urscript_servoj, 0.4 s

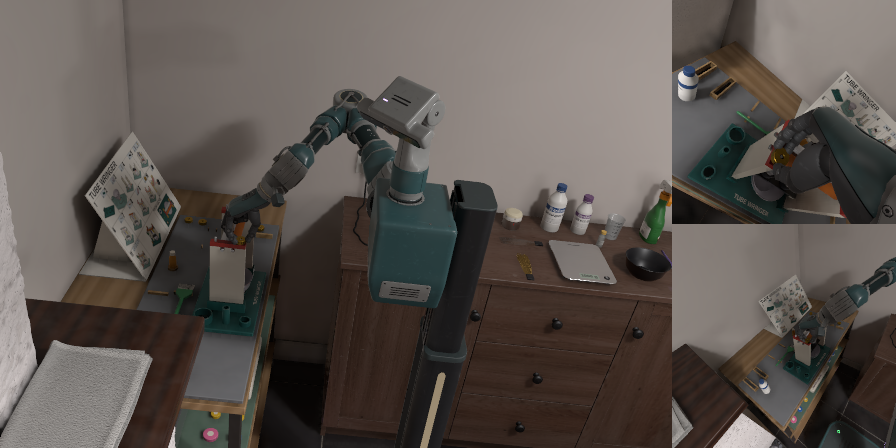R joints 118 70 -121 142 56 -68 75, 418 -175 258, 0 0 -100, 100 6 0, 16, tips 12 32 124, 24 63 125, 6 65 125, -10 41 58, -21 40 52. Torso joints 714. Base. Camera 210 1233 1194, -1 -85 -52, -99 -5 10
servoj([2.0625, 1.2288, -2.1095, 2.4775, 0.9775, -1.1827, 1.3170])
rq_move(211)
set_thumb([0.012, 0.032, 0.124])
set_index([0.024, 0.063, 0.125])
set_middle([0.006, 0.065, 0.125])
set_ring([-0.010, 0.041, 0.058])
set_little([-0.021, 0.040, 0.052])
set_torso([0.714])
set_base([0.000, 0.000, 0.0000])

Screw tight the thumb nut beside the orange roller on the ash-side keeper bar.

servoj([2.0526, 1.1865, -2.0955, 2.4822, 0.9713, -1.2580, 1.4381])
rq_move(252)
set_thumb([0.021, 0.066, 0.108])
set_index([0.021, 0.046, 0.118])
set_middle([0.006, 0.048, 0.117])
set_ring([-0.011, 0.042, 0.057])
set_little([-0.021, 0.041, 0.051])
set_base([0.000, 0.000, 0.0004])
